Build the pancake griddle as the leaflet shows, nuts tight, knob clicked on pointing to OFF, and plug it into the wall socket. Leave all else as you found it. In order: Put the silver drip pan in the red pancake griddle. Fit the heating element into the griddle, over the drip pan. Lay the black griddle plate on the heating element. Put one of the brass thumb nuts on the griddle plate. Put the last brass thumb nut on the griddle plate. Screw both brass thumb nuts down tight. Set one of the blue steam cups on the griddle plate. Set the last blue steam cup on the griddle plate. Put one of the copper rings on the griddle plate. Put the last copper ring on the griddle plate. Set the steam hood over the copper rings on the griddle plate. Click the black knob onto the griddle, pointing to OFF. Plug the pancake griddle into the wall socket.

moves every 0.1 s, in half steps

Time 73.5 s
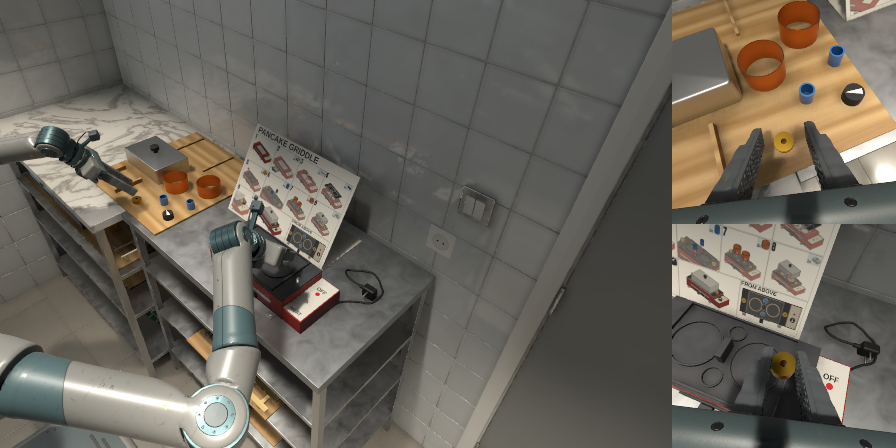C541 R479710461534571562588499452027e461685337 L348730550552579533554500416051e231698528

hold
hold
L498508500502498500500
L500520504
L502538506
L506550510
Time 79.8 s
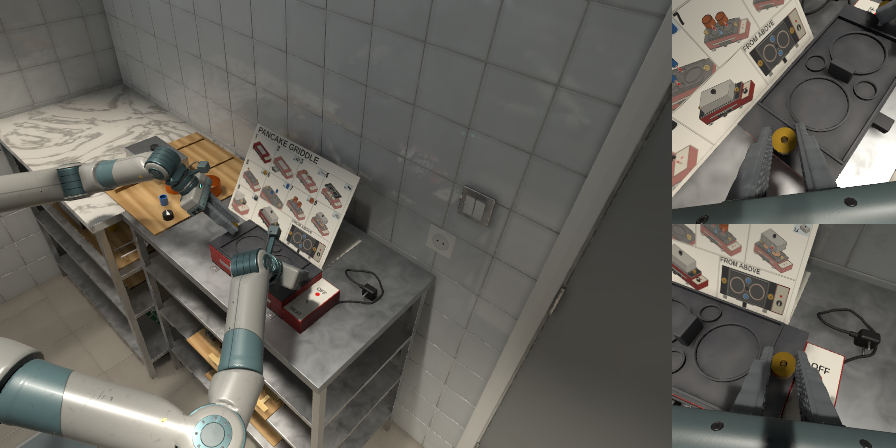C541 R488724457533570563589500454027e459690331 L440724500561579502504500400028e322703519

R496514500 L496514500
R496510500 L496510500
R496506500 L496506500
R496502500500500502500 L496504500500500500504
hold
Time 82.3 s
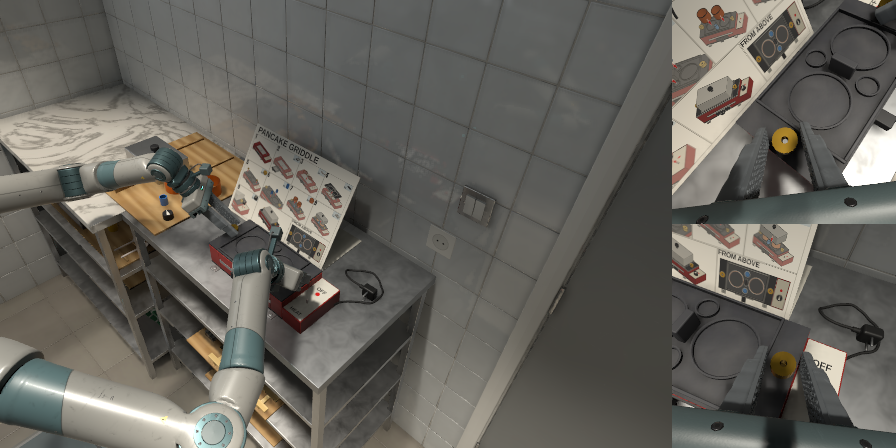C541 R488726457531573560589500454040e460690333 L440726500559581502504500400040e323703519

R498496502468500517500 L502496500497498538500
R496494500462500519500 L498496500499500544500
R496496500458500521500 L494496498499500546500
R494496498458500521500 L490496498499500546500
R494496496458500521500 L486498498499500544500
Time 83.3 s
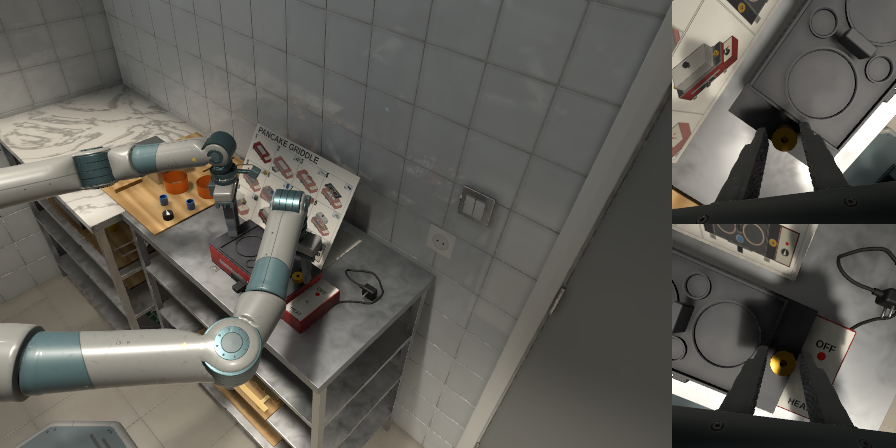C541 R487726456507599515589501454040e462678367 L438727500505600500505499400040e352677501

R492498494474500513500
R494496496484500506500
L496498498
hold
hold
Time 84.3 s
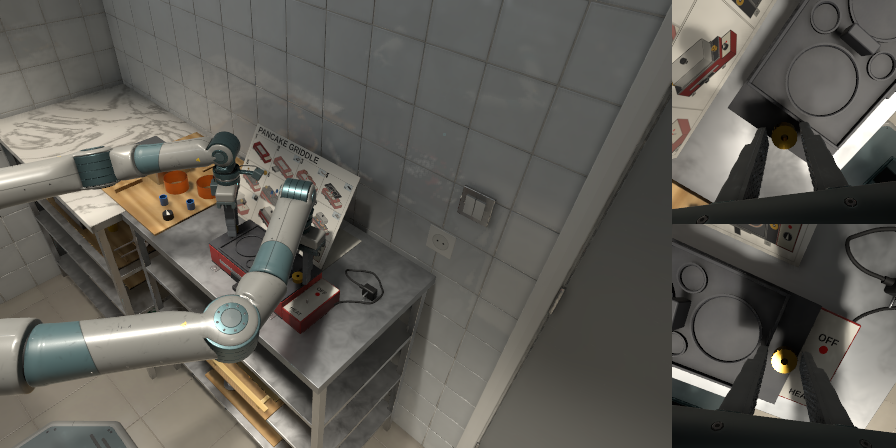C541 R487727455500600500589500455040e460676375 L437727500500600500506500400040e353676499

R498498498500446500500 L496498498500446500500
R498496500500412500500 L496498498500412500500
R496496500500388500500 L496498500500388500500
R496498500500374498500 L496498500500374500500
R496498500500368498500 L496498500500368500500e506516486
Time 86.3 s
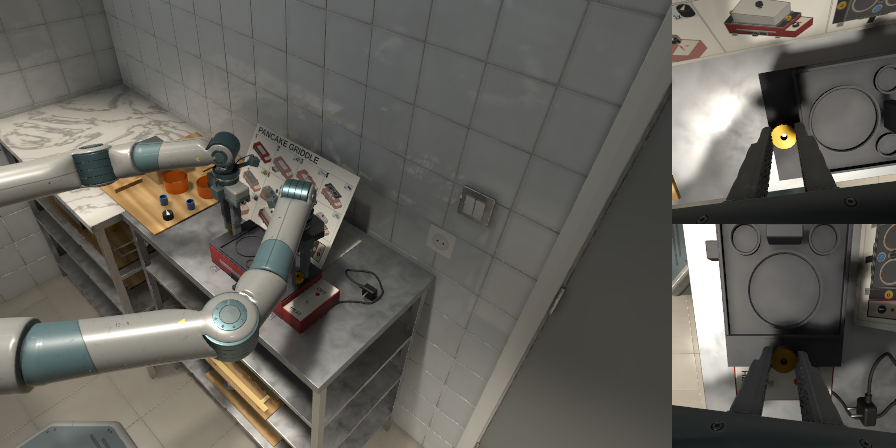C541 R487727455500600500580500560029e460673375 L437727500500600500570500429027e353675500

R498496500500552500500 L498498500500554498500
R498498500500578500500 L498498500500578500500
R498498500500608500500 L498498500500608500500
R498498500500630500500 L498498500500630500500
R498498500500640500500 L498498500500642498500
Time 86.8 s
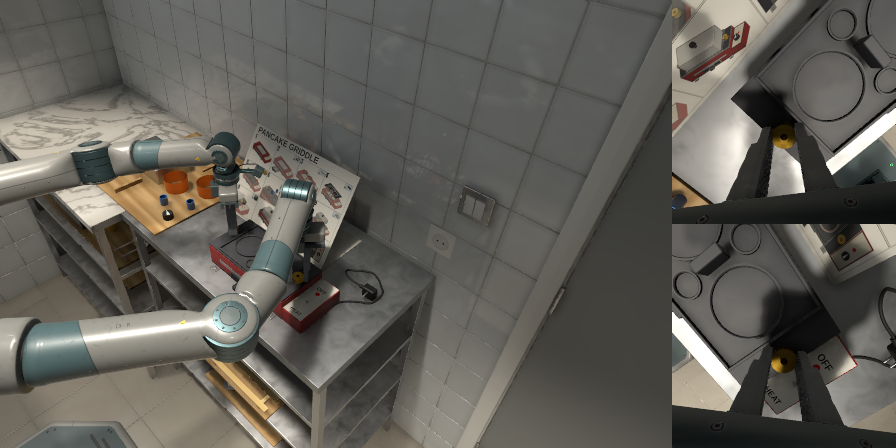C541 R487727455500600500600500497029e460674375 L437727500500600500510500400027e353673500

R498498500500644500500 L498498500498644500500
R496498500500644500500 L498498500498646500500
R496498500500644500500 L498498500498644500500
R496498500500644500500 L498498500498644498500e504498496
R496498500500644500500 L498498500498644498500
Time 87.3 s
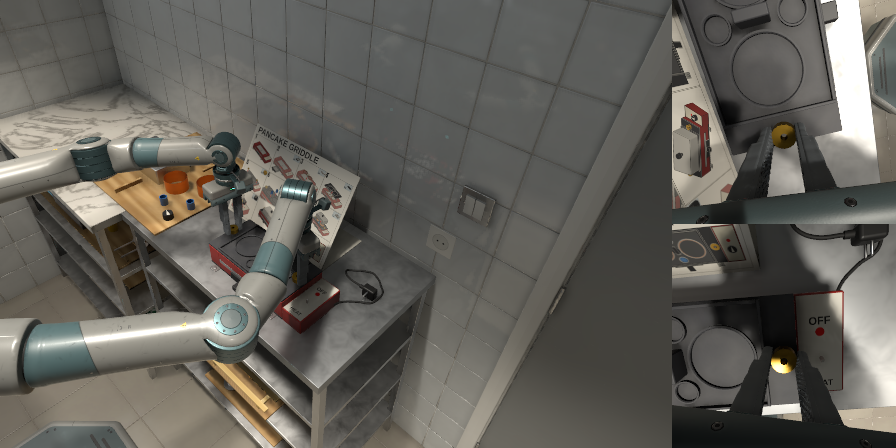C541 R487727455500600500548500412029e460676376 L437727500500600500419500441027e353671501

R496498500500644500500 L498498500498646500500
R496498500500644500500 L498498500500646500500
R496498500500644500500 L498498500500646500500
R496498500500644500500 L498498500500644500500
R496498500500644500500 L498498500500644500500
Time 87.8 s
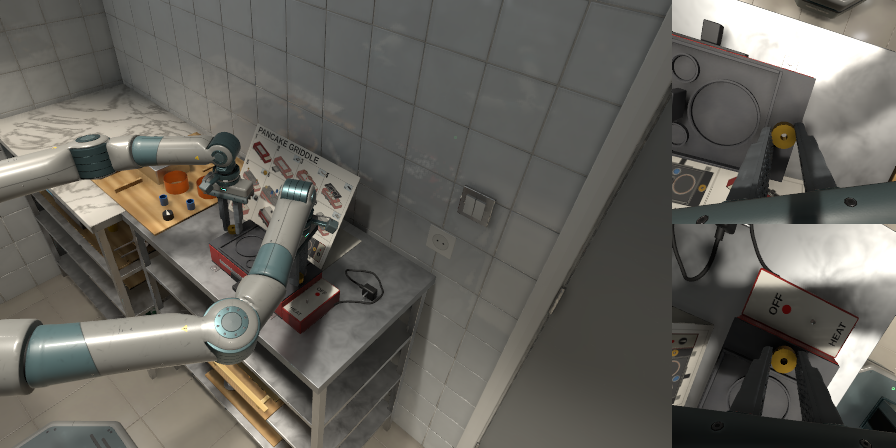C541 R487727455500600500449500414029e460678376 L437727500500600500408500540027e352669501

R496498500500644500500 L498498500500644500500
R496498500500642500500 L498498500500642500500
R496498500500626500500e498500510 L498498500500626500500
R496498500500604500500 L498498500500604500500
R496498500500566500500 L498498500500568500500
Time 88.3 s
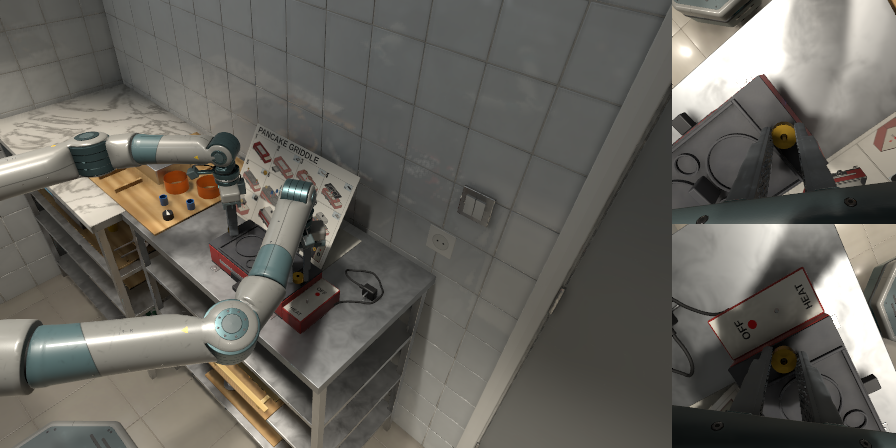C541 R487727455500600500401500487029e459680377 L437727500500600500475500597027e352668502

R496498500500534500500
hold
hold
L496498500
L496498500500498500500
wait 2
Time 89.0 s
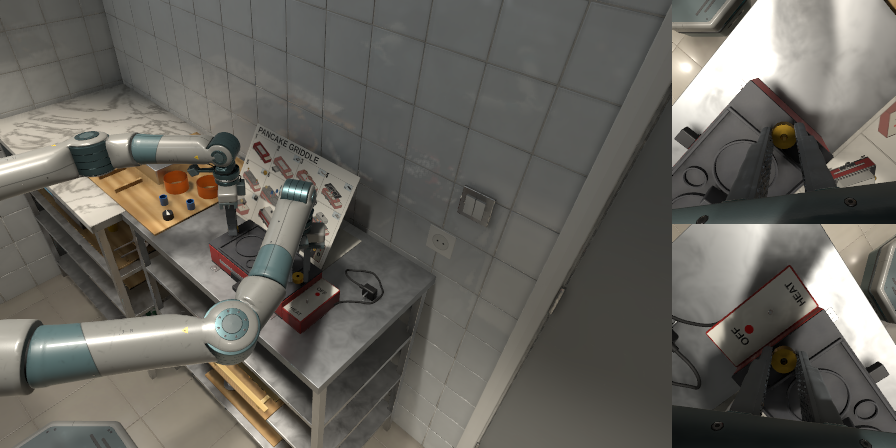C541 R487727455500600500400500496029e459680377 L437727500500600500484500599027e352668502

hold
R498498500500500500511 L496498500500500500513
R498498500500494500500 L498498500500496500500
R498498500500472500500 L498498500500474500500
R496496500500444500500 L496498498500444500500
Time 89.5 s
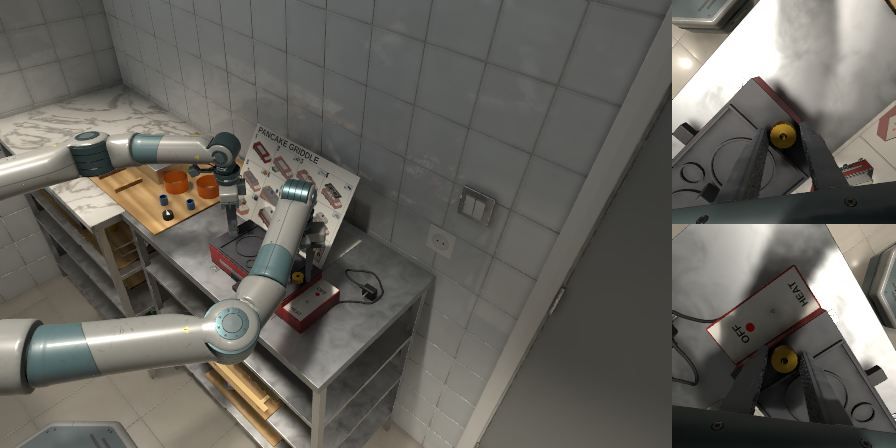C541 R487727455500600500401500488040e459680377 L438727500500600500476500597040e352668501

R496496498502410500500 L496498498500410498500
R496496500502384500500 L494498498500384498500
R496496500502368500500 L496498500500368500500
R498496500500362498500 L496498500500362500500
R498498498500360498500 L496498500500360500500
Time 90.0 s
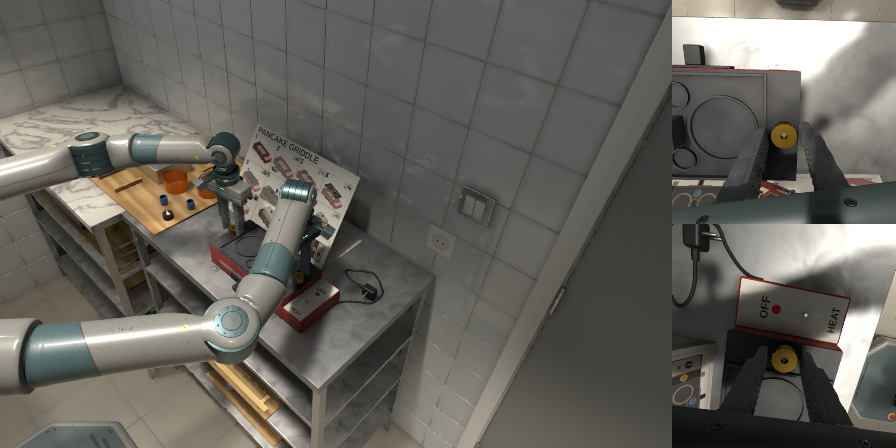C541 R487727455500600500444500417040e460678376 L437727500500600500411500545040e352668501

R498498498500358498500 L496498500500360500500
R496498500500358500500 L496498500500360500500
R496496500500360500500 L496498498500360500500e506512490
R496496500500360500500 L496498498500360500500
R496496500500360500500 L496498498500360500500
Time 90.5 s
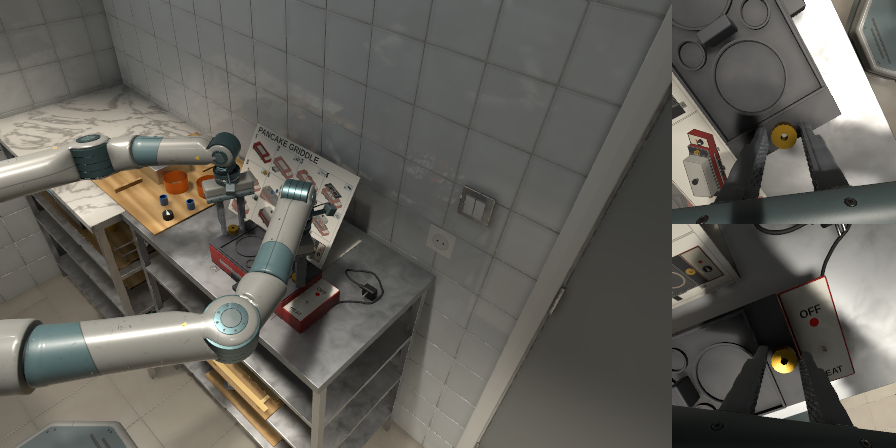C541 R487727455500600500531500405040e460676375 L437727500500600500410500457040e352670501

R496496500500358500500 L496496500502360500500
R498498498500358500500 L496498500502360500500
R498498498500360500500 L496498498502360498500
R498496498500360500500 L496498498500360498500
R496496500500360500500 L496498498500360498500e508514492
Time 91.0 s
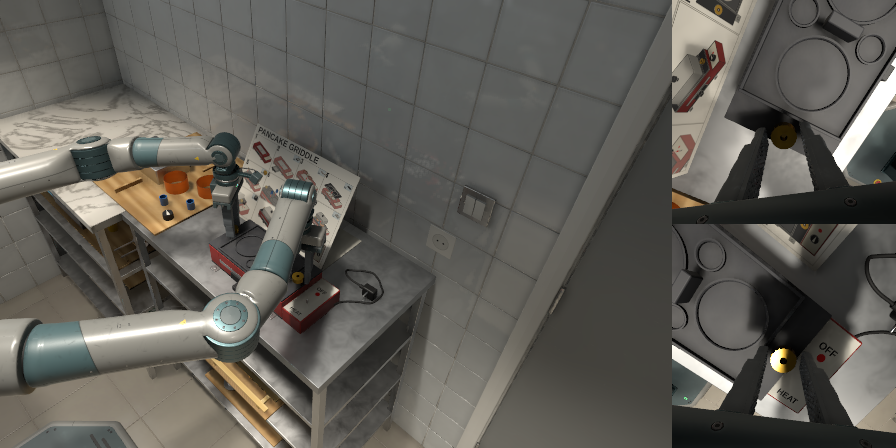C541 R487727455500600500599500487040e460674375 L437727500500600500498500400040e352671501

R496496500500358500500 L496498500500360500500
R496498500500358500500 L496498500500360500500
R496500498500360500500 L496498500500360500500
R496498500500360500500 L496498498500360500500
R496496500500360500500 L496498498500360500500
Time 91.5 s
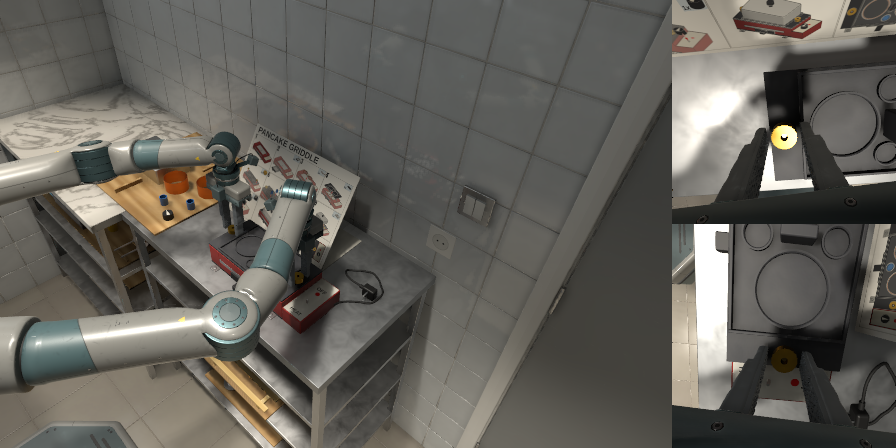C541 R487727455500600500571500571040e461672374 L437727500500600500578500437040e353673500

R496496500500358500500 L496498498500360500500
R498496500500358500500 L496498498500360500500
R498498500500360500500 L496498500500360500500e510516488
R498498500500360500500 L496498500500360500500
R496498500500360500500 L496498500500360500500
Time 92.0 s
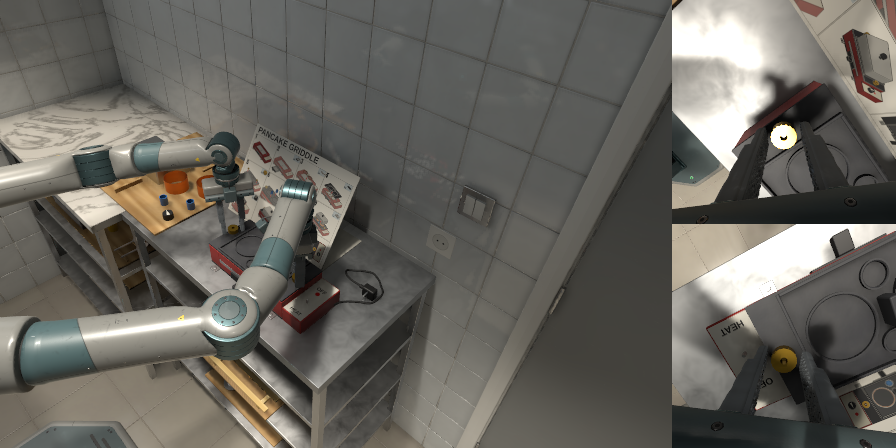C541 R487727455500600500467500595040e461671374 L437727500500600499591500542040e353676500

R496496500500362500500 L496498498500364500500
R496496498500378500500 L496498498500378502500
R496498498500404500482 L496498498500404502482
R496498500500462498500 L496498500500462500500
R498498500500522498500 L496498500500524500500
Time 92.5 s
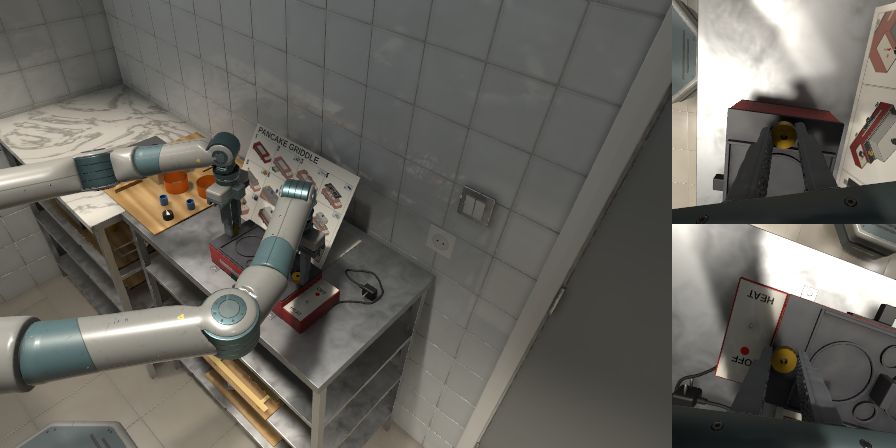C541 R487727455500600500415500553029e461670374 L437727500500600500544500590028e354677499

R498498500500580500500 L496498500500580500500
R498498500500614500500 L496498500500614500500
R498498500500632500504 L496498500500632500500
R498498500500638500500 L496498500500640500500
R496498500500642500500 L496498500500642500500
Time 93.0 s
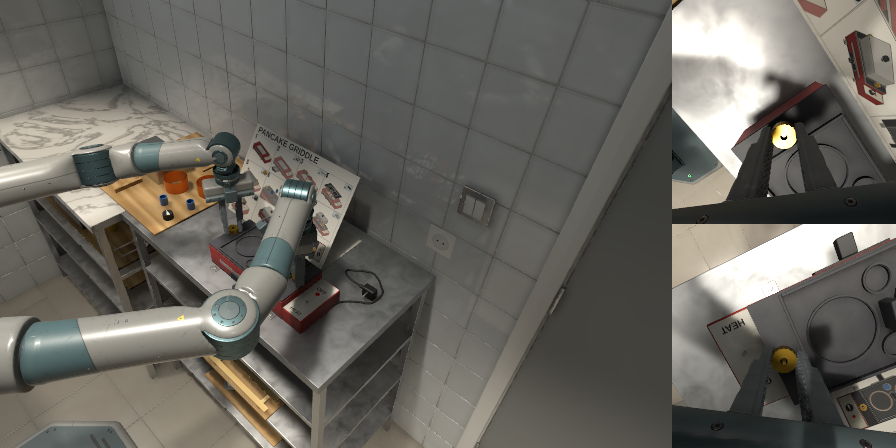C541 R487727455500600500483500599029e461671374 L437727500500600500597500525027e353675500

R496498500500642500500 L496498500500642500500
R496498500500642500500 L496498500500640500500
R496498500500642500500 L496498500500640500500e504498494
R496498500500642500500 L496498500500642500500
R496498500500640500500 L496498500500642500500
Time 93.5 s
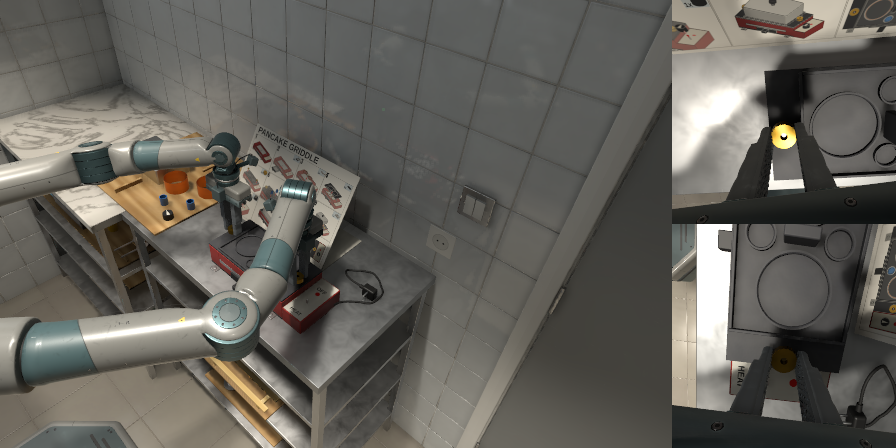C541 R487727455500600500569500573029e461672375 L437727500499600500579501439027e353673500

R496498500500640500500 L498498500498642500500
R496498500500640500500 L498498500498642500500
R496498500500642500500 L498498500498642500500
R496498500500642500500 L498498500500642500500
R496498500500642500500 L498498500500640498500
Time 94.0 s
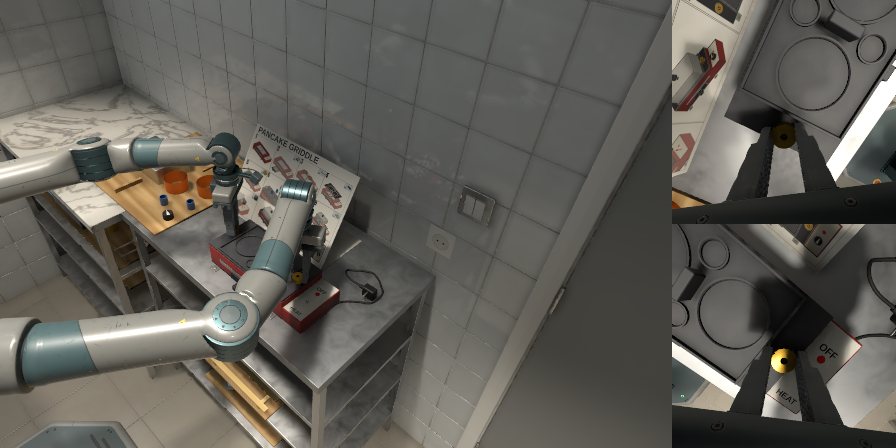C541 R487727455500600500595500470029e460674375 L437727500499600501479500402027e353671501

R496498500500642500500 L498498500498640500500
R496498500500642500500 L498498500498640500500
R496498500500642500500 L498498500498642500500
R496498500500640500500 L498498500498642500500
R496498500502640500500 L498498500498642500500
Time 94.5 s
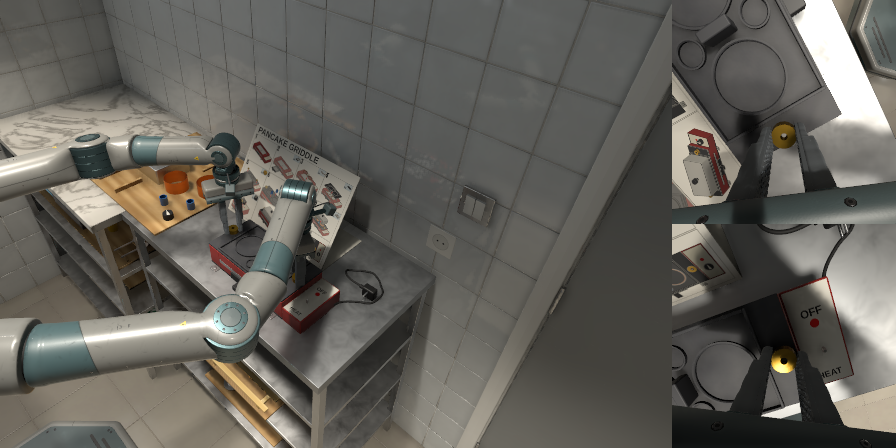C541 R487727455500600500524500403029e460675375 L437727500500600500406500467027e352669501

R496498500502642500500 L496498500500642500500
R496498500500642500500 L496498500500642500500
R496498500500642500500 L496498500500640500500
R498498500500642500500 L496498500500640500500e508502492
R498498500500642500500 L496498498500642500500
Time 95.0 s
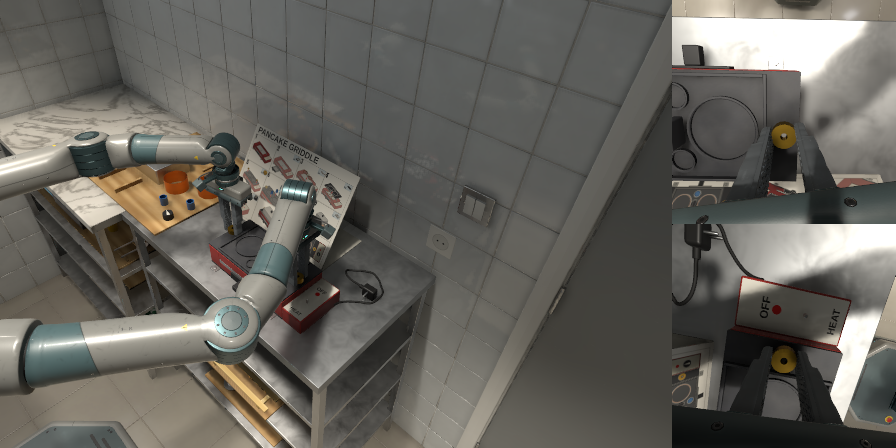C541 R487727455500600500430500429029e460677376 L437727500500600500422500563027e352668502

R498498500500638500500 L496498498500638500500
R498498500500622500500 L496498498500624500500
R498498500500602500500 L496498500500602500500
R498498500500566500500 L496498500500566500500
hold
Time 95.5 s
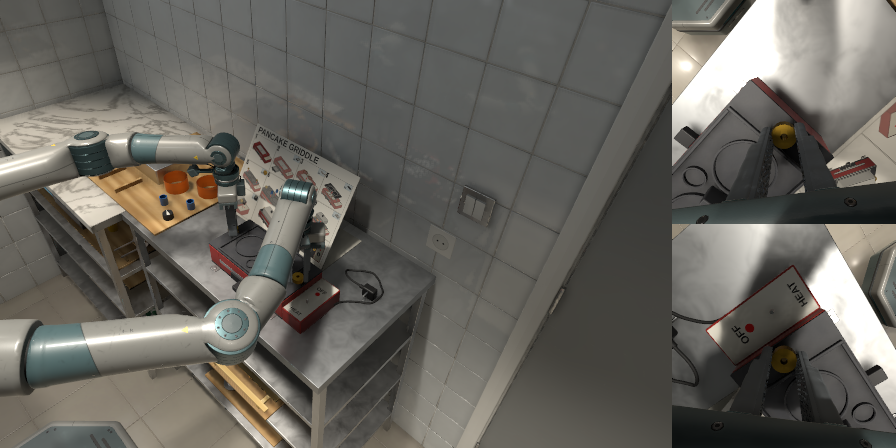C541 R487727455500600500400500495029e460680377 L437727500501600500486500599027e352668502

hold
hold
hold
R498498500500472500511 L496498500500474500513
R498498500500442500500 L496498500500444500500
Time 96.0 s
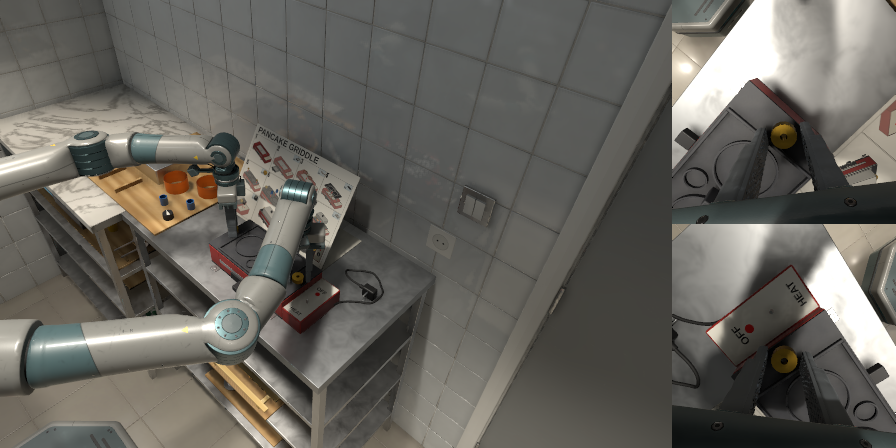C541 R487728455500600500400500491040e460680377 L437727500500600500481500598040e352667502

R496498500500406500500 L496498500500406500500
R496496500502382500500 L496498498500382500500
R496496500502368500500 L496498498500366500500
R496496498502362498500 L496498498500362500500
R496498498500360498500 L496498498500360500500e510512488
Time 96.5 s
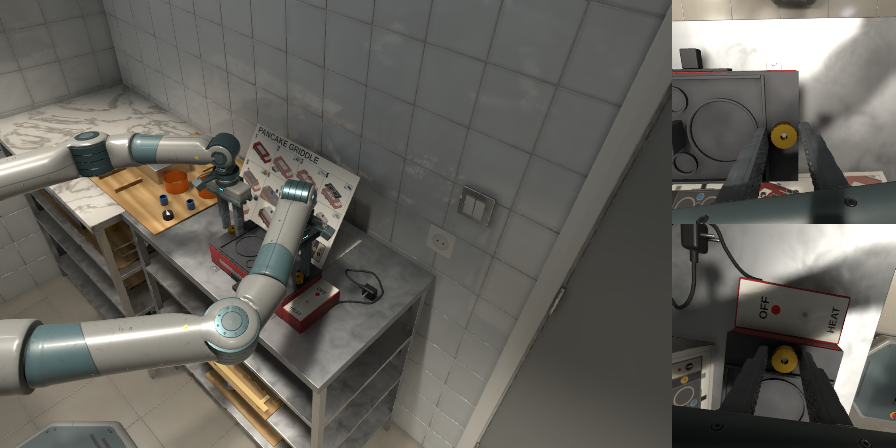C541 R487727455500600500443500418040e460678376 L437727500500600500413500549040e352668502

R496498498500358498500 L496498500500360500500
R498496500500358500500 L496498500500358500500
R498496500500358500500 L496498500500358500500
R496496500500360500500 L496498498500358498500
R496498500500360500500 L496498498500360498500
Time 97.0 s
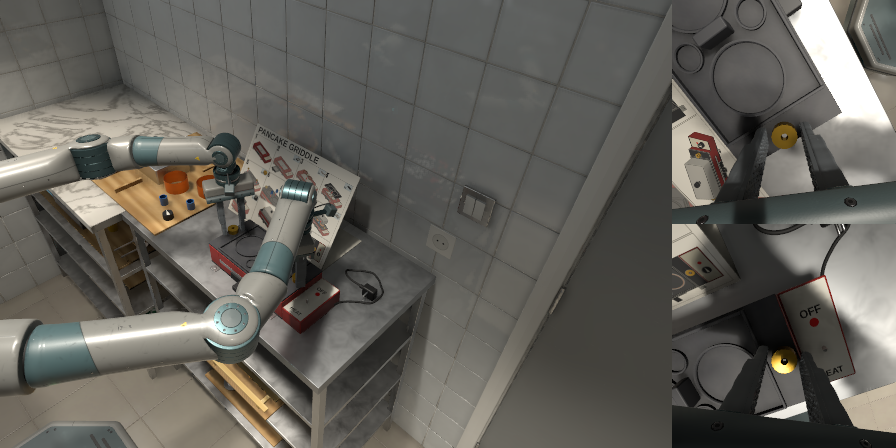C541 R487727455500600500531500405040e460676375 L437727500499600500408500460040e352669501

R496498498500360500500 L496496500500360500500
R498498500500358500500 L496496500500358500500
R498496500500358500500 L496498500500358500500e508512490
R496496500500358500500 L496498498502358500500
R496496500502358500500 L496498498500360500500
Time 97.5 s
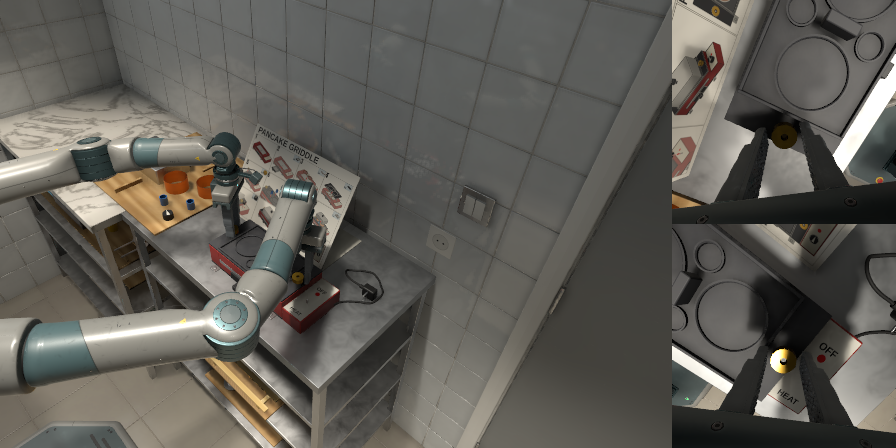C541 R487727455500600500599500486040e460674375 L437727500499600500496500400040e352671501

R496498500502360500500 L496498498502360500500
R498498498500360500500 L496498498500360500500
R496498498500360500500 L496498498500358500500
R496496500500358500500 L496498500500358500500
R496496500500358500500 L496498500502358500500e508514488
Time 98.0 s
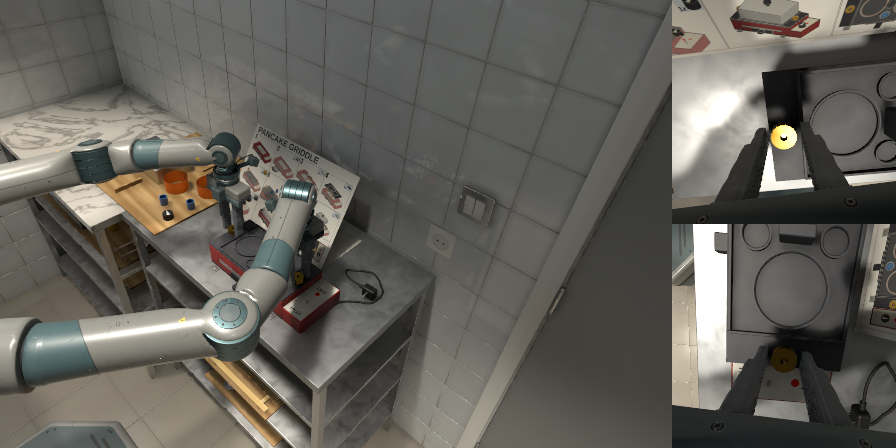C541 R487728455500600500571500570040e461672375 L437727500500600499577500436040e353673501

R496496500500358500500 L496498500502360500500
R496498500500358500500 L496498498500360500500
R496498500500360500500 L496500498500358500500
R498498500500360500500 L496498500500358500500
R498496500500360500500 L496498500500358500500
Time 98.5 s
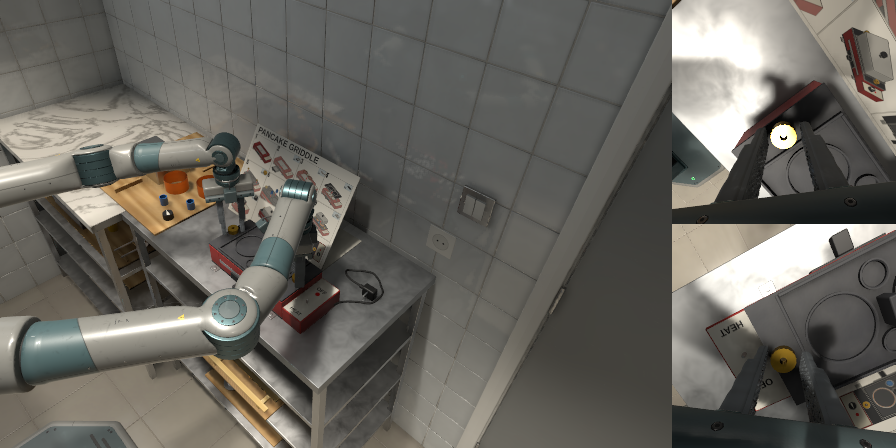C541 R487727455500600500468500595040e461671375 L437727500500600500591500541040e353675500

R498498498500362500500 L496498500500362500500
R496498498500376500500 L496498498500378500500
R496498498500402498482 L496498498500404500482
R496496500500462498500 L496498500500462500500
R496496500500524500500 L496498500500522500500e510502490
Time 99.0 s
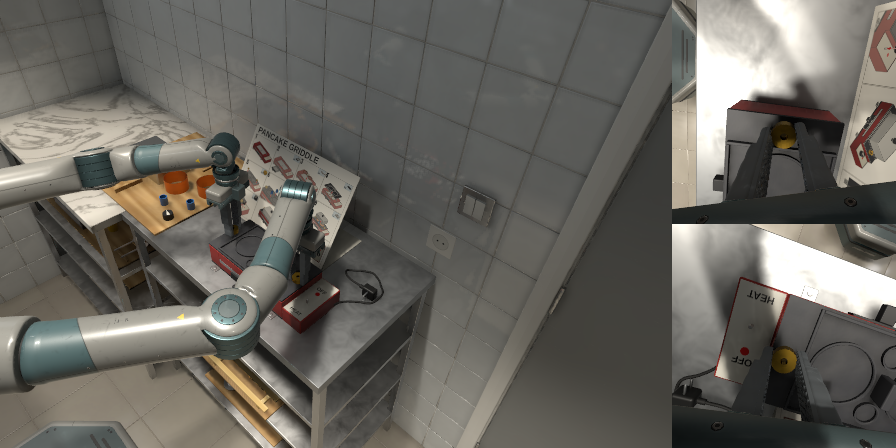C541 R487728455500600500416500554028e461670374 L437727500500600500546500589028e353677499

R498496500500580500500 L496498500500580500500
R498496500500614500500 L496498500500614500500
R498496500500632500500 L496498500500632500494
R496496500500640500500 L496498500500638500500
R496496500500642500500 L496498500500642500500
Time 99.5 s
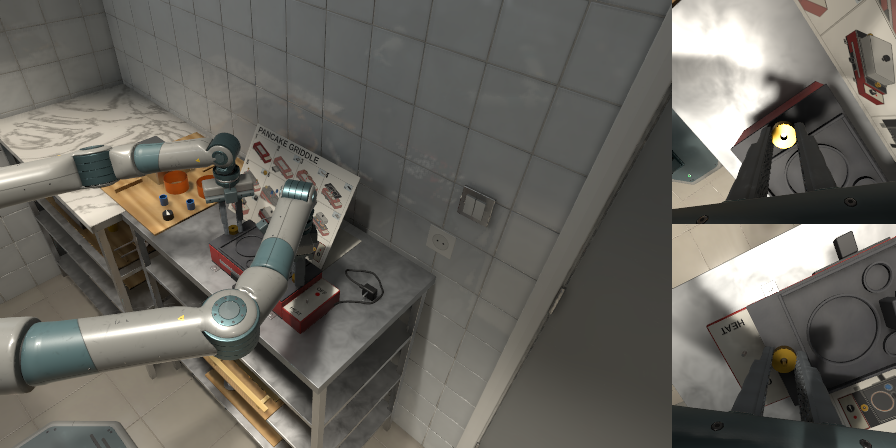C541 R487728455500600500484500599027e461671375 L437727500500600500597500526027e353676500

R496496500500642500500 L496498500500642500500
R496496500500640500500 L496498502500642500500
R496496500500640500500 L496498502500642500500
R496496500500640500500 L496498502500642500500
R496496500500642500500 L498498500500642500500
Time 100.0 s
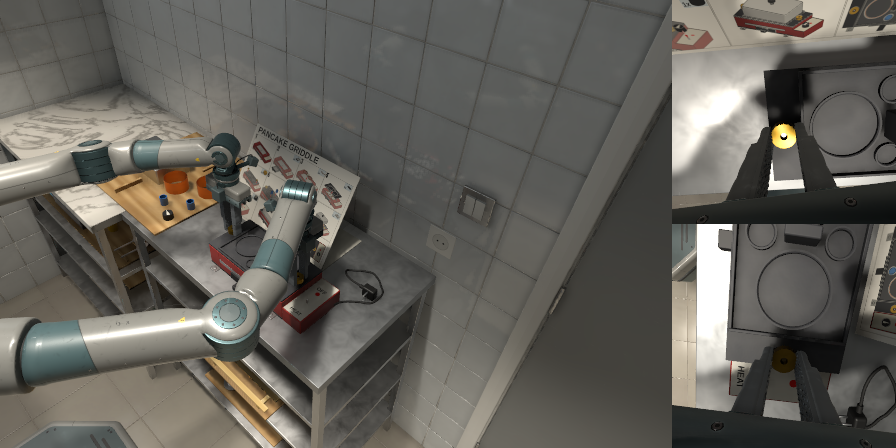C541 R487728455500600500576500566027e461672375 L437727500499600500572500431027e353673501

R496496500500642500500 L498498500500640500500
R496496500500642500500 L498498500500640500500
R496496500500642500500 L498498500498642500500
R496496500500642500500 L498498500498642500500
R496498500500642500500 L498498500498642500500e504500492
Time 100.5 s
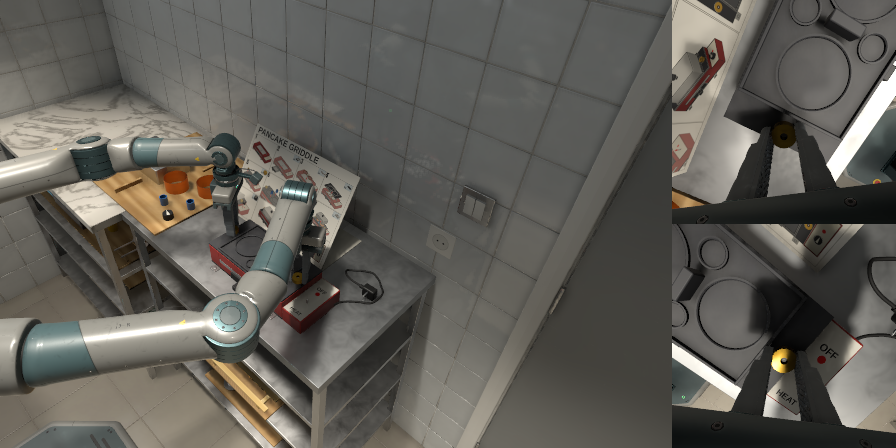C541 R487728455500600500598500479027e461674375 L437727500499600500489500401027e352670501

R496498500500640500500 L498498500498642498500
R498498500500640500500 L498498500498642500500
R498498500500642500500 L498498498498642500500
R498498500500642500500 L498498498498640500500
R498498500500642500500 L498498498498640500500
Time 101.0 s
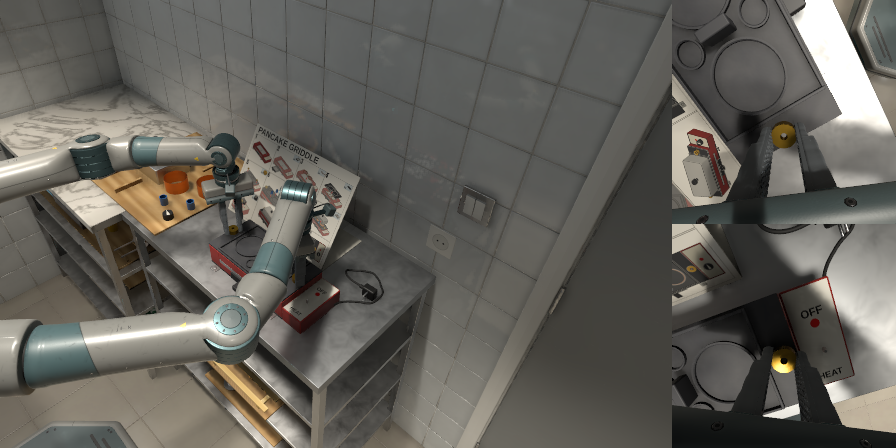C541 R487728455500600500524500403027e460676375 L437727500500600501406500467027e352670501

R498498500500642500500 L498498498498642500500
R498498500500642500500 L498498498500642500500
R498498500500642500500 L496498498500642500500
R498498500500642500500 L496498498500642500500
R498498500500642500500 L496498498500642500500
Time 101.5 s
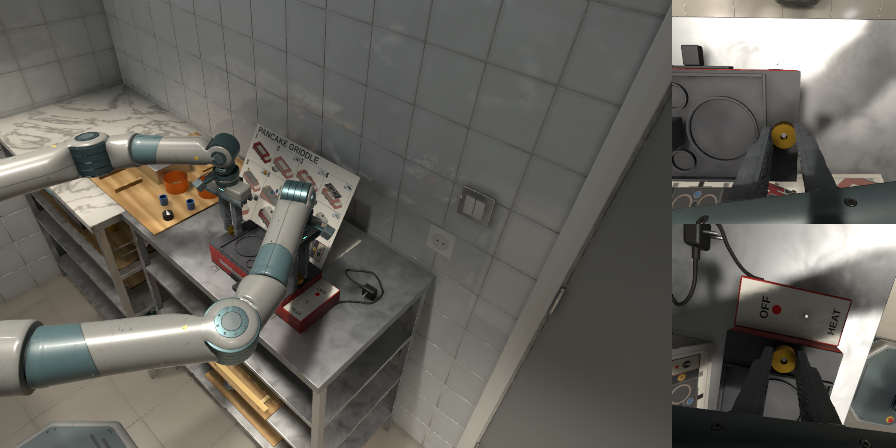C541 R487728455500600500430500429027e460678376 L437728500500600500423500563027e352668502

R498498500500638500500 L496498498500638500500
R498498500500622500500 L496498498500622500500
R498498500500602500500 L496498498500602500500
R498496500500566500500 L496498498500566500500
hold
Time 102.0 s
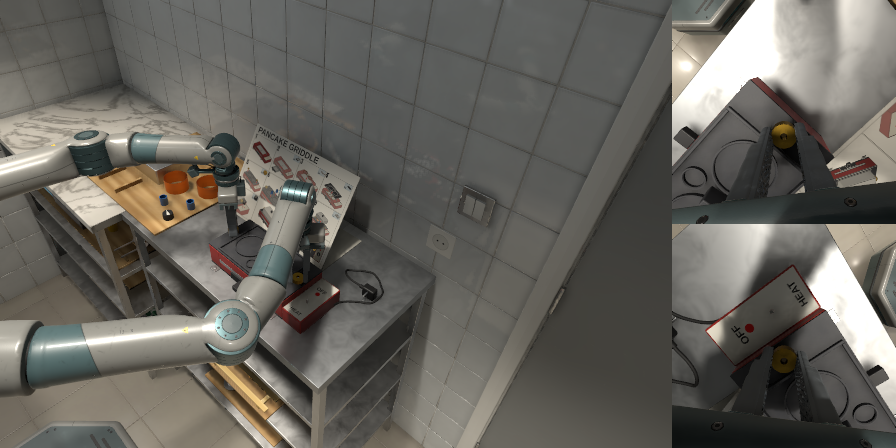C541 R487728455500600500400500493027e460680377 L438728500501600500484500599027e352667502

hold
hold
hold
R498496500500472500513 L496498500500474500513
R498496500500442500500 L496498500500442500500
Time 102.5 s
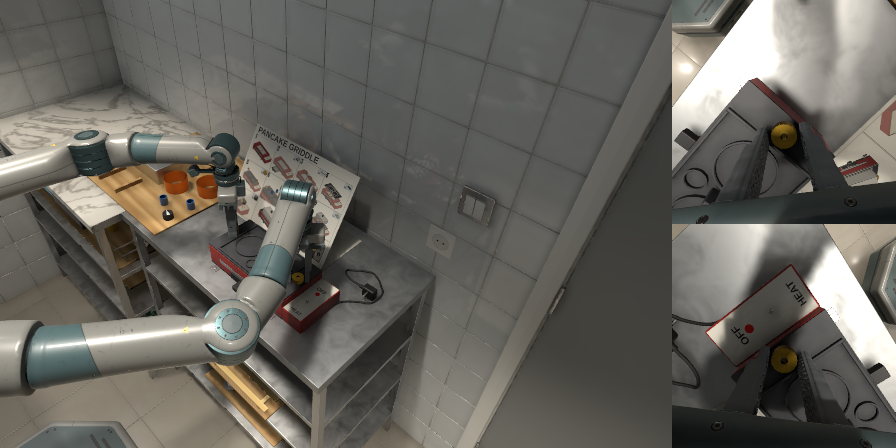C541 R487728455500600500400500495036e460680377 L437728500501600500486500599039e352667502

R496498498500406500500 L496498500500406500500
R496498498500382500500e498496504 L496498500500382500500e508510490
R496498498500366500500 L496496500500368500500
R496498500500360500500 L496498500500362500500
R496498500500360500500 L494500500500360500500
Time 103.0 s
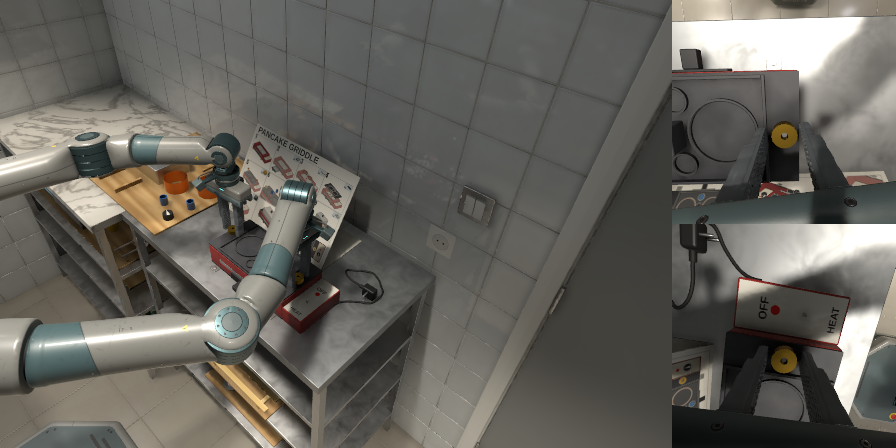C541 R487728455500600500443500418040e460678376 L438728500500600500413500550040e352668502

R498496500500360500500 L494500500500358500500
R498496498500360500500 L496498500500358500500
R496498498502358500500 L496496498500358500500
R496498500502358500500 L496496498500360500500
R496498500500358500500 L496496498500360500500e508510490
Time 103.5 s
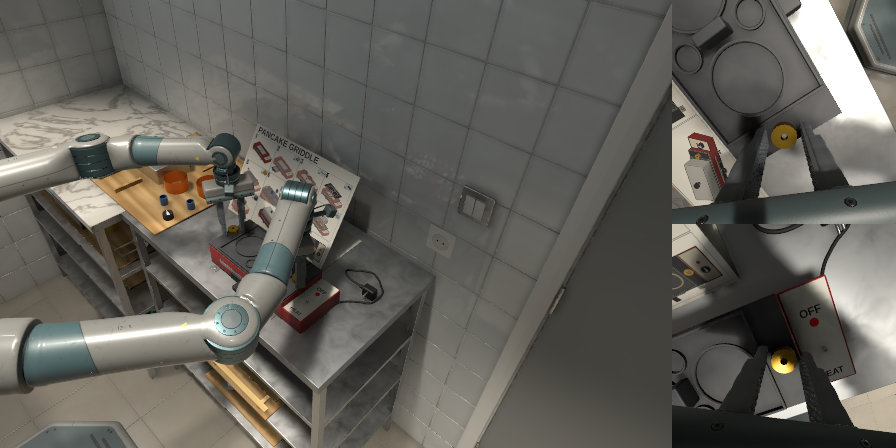C541 R487728455500600500540500408040e460676375 L437728500499600500412500452040e352669501

R496496500500358500500 L496498500500358500500
R496496500500358500500 L496498500500358500500
R498496500500360500500 L496498500502358500500
R498496498500360500500 L496498498502360500500
R498498498500360500500 L496498498502360500500
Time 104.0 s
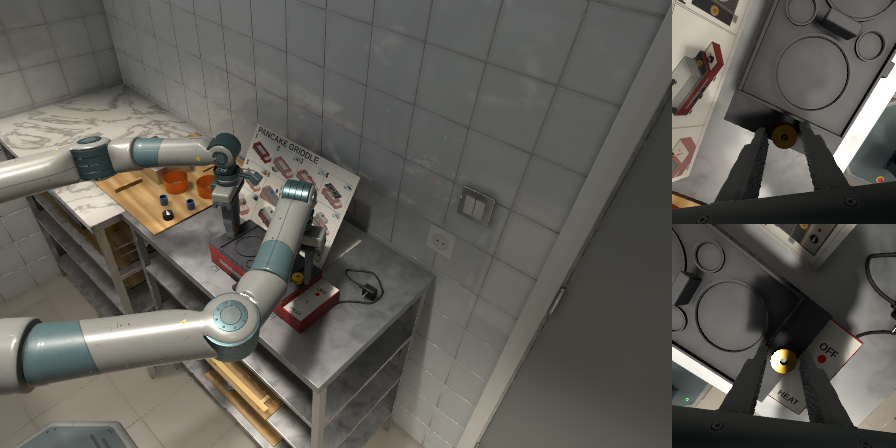C541 R487728455500600500597500476040e460674375 L437727500499600500485500401040e353671501

R496498500502358500500 L496498498500360498500e506514494
R496498500502358500500 L496498498500358498500
R496496500500358500500 L496498498500358500500
R496498500500358500500 L496498500500358500500
R496496500500358500500 L496498500500360500500
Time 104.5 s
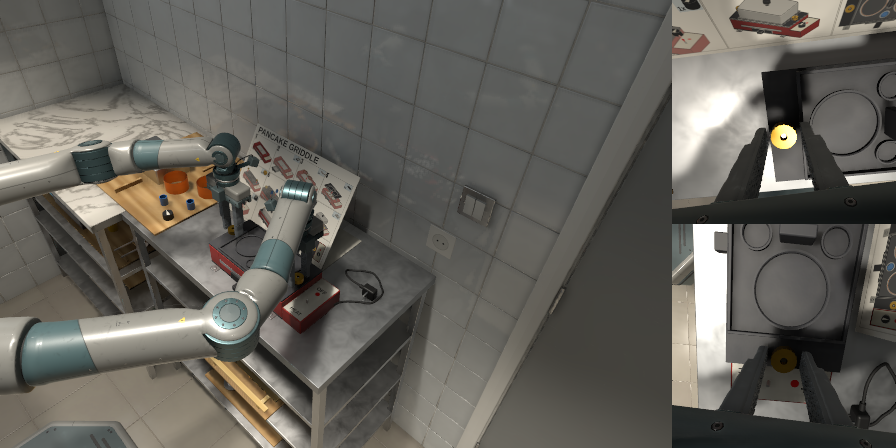C541 R487728455500600500563500577040e461672375 L437727500500600499583500444040e353673501

R496498500500360500500 L496498500502360500500
R496496500500360500500 L496498500502358500500e508516488
R496498500500360500500 L496498498500358500500
R498496500500358500500 L496498498500358500500
R498496500500358498500 L496498500500360500500
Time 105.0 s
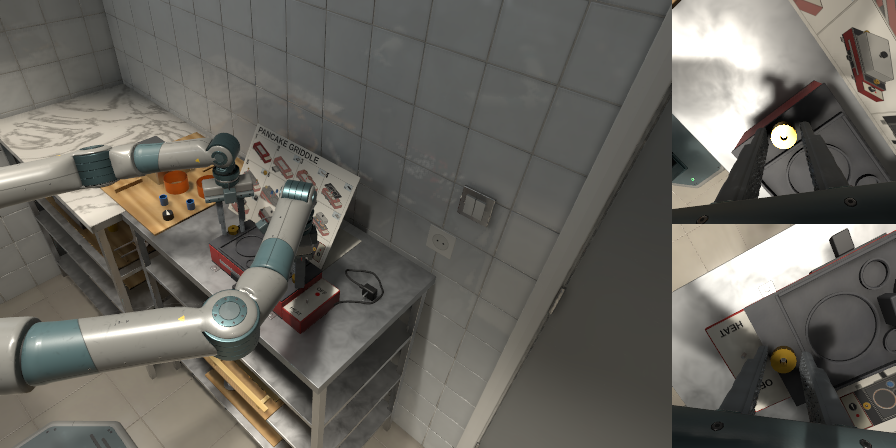C541 R487728455500600500468500595040e461671375 L437727500500600500591500541040e353676500

R498496498500362498500 L496498500500362500500
R496498498500376500500 L496498500500378500500
R496498498500404500482 L496498500500404500482
R496498500500462500500 L496498498500462500500
R496498500500524500500 L496498498500522500500
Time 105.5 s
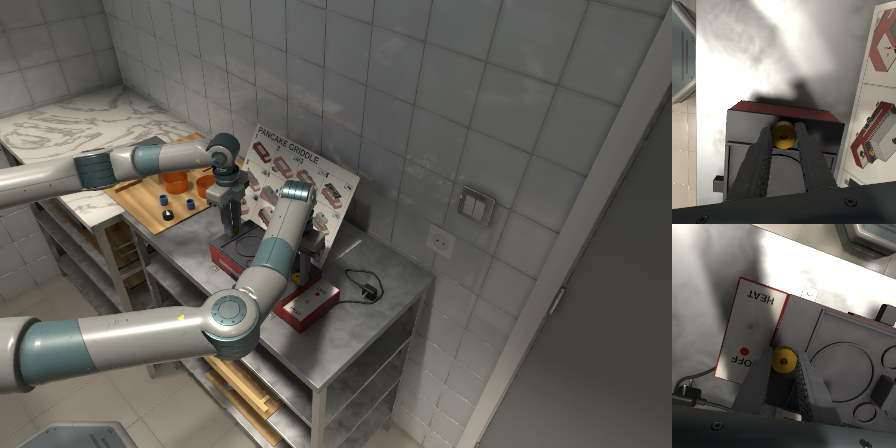C541 R487728455500600500415500553028e461670374 L437728500500600500545500589028e353677499

R498498500500580500500 L496498500500580500500
R498498500500614500500 L496498500500614500500
R496498500500632500500 L496498500500632500500
R496498500500638500500 L496498500500638500500
R496498500500640500500 L496498500500640500500
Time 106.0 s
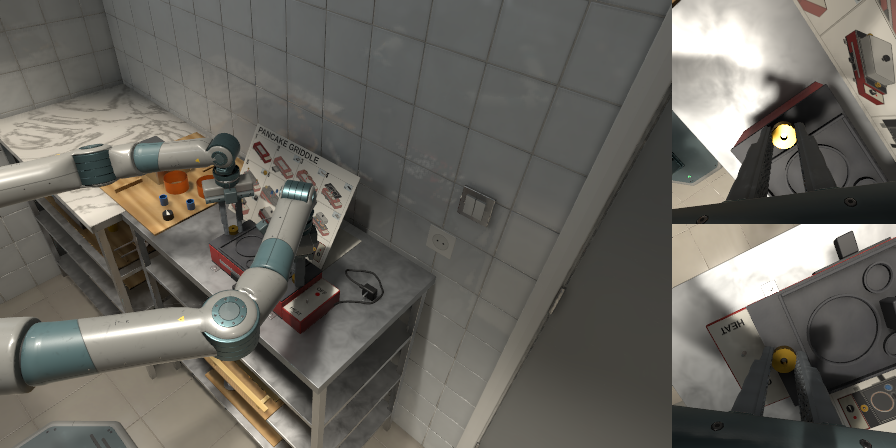C541 R487728455500600500484500599027e461671374 L437728500500600500597500525027e353675500

R496498500500642500500 L496498500500642500500
R496498500500642500500 L496498500500642500500
R496498500500642500500 L496498500500642500500e506494494
R496498500500642500500 L496498500500642500500
R496498500500642500500 L496498500500642500500
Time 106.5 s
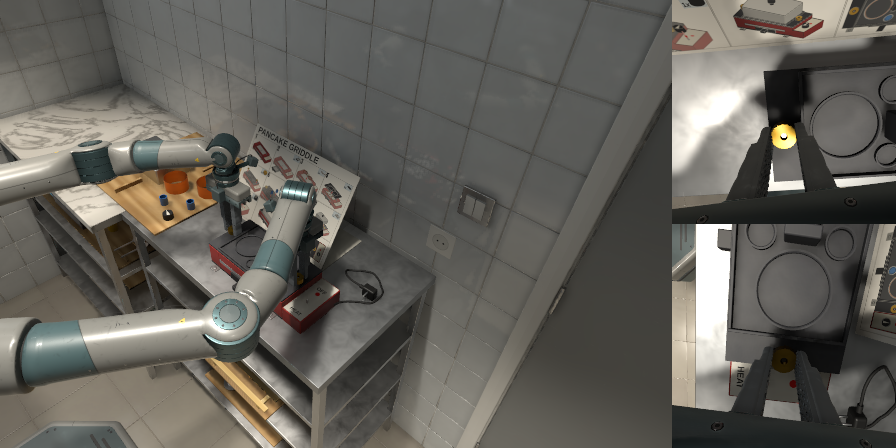C541 R487728455500600500569500573027e461673374 L437728500500600500579500438027e352673501

R496498500500640500500 L498498500500642500500
R496498500500640500500 L498498500500640500500
R496498500500640500500 L498498500500640500500
R496498500500642500500 L498498500500640500500
R496498500500642500500 L498498500500642500500
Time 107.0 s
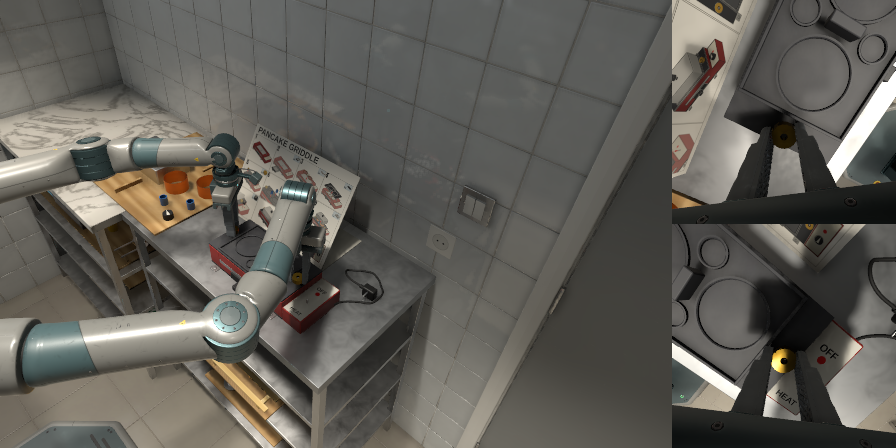C541 R487728455500600500595500470027e460674375 L437728500500600500479500402027e352671501

R496498500500642500500 L498498500500642500500
R496498500500642500500 L498498500500642500500
R498498500500642500500 L498498500500642500500
R498498500500642500500 L498498500500642500500
R498498500500642500500 L496498500500642500500e510500492
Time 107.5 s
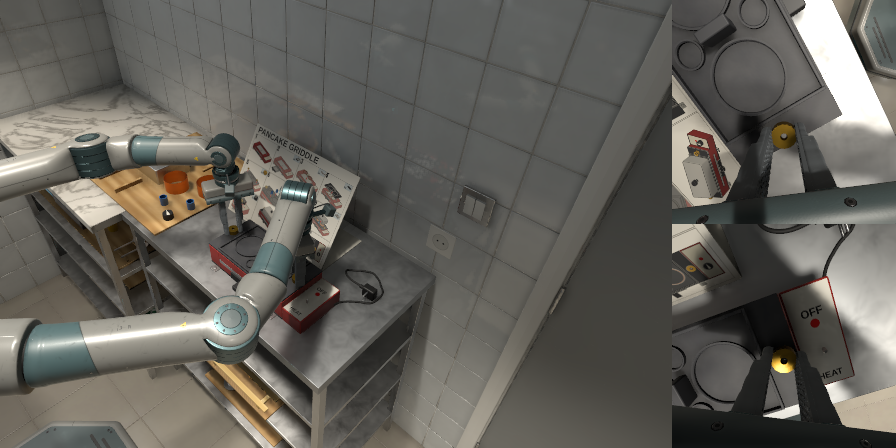C541 R487728455500600500534500406027e460676375 L437728500500600500409500458027e352669502

R498498500500642500500 L496498500500642500500
R498498500500640500500 L496498500500640500500
R498498500500640500500 L496498500500640500500
R498498500500642500500 L496498498500640500500
R498498500500642500500 L496498498500642500500
